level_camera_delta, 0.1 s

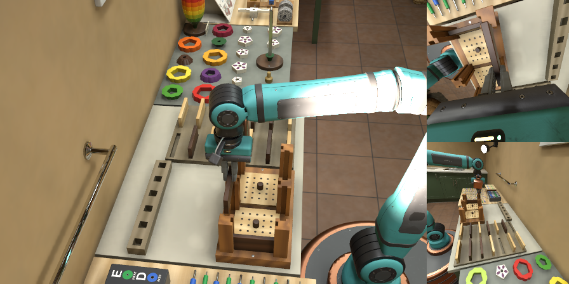R 0 923 908, 0 100 0, -99 0 15, 11. Camera 1928, -3 66 75, 100 5 0

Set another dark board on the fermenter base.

R501502500500500500489
